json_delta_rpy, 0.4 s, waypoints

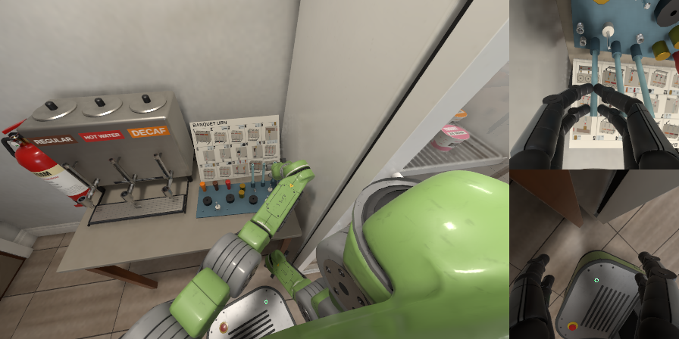R 224 -235 442, -3 -15 -99, -89 -45 9, 126, tips 18 -74 147, 18 74 147, -18 74 147, -18 -74 147. L 526 -342 913, 69 -15 -71, 21 98 -1, 0, tips 18 6 147, 18 -9 147, -18 -13 147, -18 13 147. Base. Head -26 50. Camera 101 -36 1526, 58 -28 -77, -43 -90 0

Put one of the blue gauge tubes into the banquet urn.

{"right": {"position": {"x": 0.1, "y": 0.0, "z": 0.0}, "rotation": {"roll": -0.1, "pitch": 0.0, "yaw": 0.0}, "thumb": {"thumb_x": 0.0, "thumb_y": 0.1, "thumb_z": 0.0}, "index": {"index_x": 0.0, "index_y": -0.2, "index_z": 0.1}, "middle": {"middle_x": 0.0, "middle_y": -0.1, "middle_z": 0.1}, "ring": {"ring_x": 0.0, "ring_y": 0.1, "ring_z": 0.0}}, "left": {"position": {"x": 0.3, "y": -0.9, "z": 16.1}, "thumb": {"thumb_x": 0.0, "thumb_y": -3.5, "thumb_z": -1.7}, "index": {"index_x": 0.0, "index_y": 4.7, "index_z": -2.5}, "middle": {"middle_x": 0.0, "middle_y": 6.3, "middle_z": -2.2}, "ring": {"ring_x": 0.0, "ring_y": -6.9, "ring_z": -2.4}}, "base": {"forward": 0.0, "left": -0.1, "turn_left": 0.0}}
